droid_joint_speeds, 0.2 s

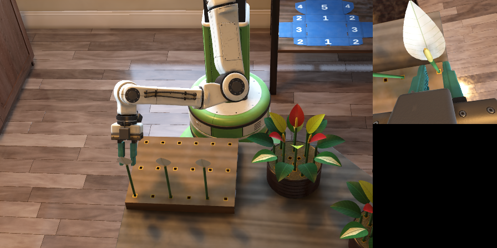R joints -23 41 83 107 -8 -94 -66, 777 -267 964, 60 0 -80, 0 -100 0, 27. Torso joints 582. Base. Camera 1972 163 2351, -70 -13 -71, -10 99 -8

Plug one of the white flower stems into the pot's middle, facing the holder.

[-0.02, -0.01, 0.03, 0.01, 0.05, 0.02, -0.02, 0.72, 0.000, 0.000, 0.000, 0.00]
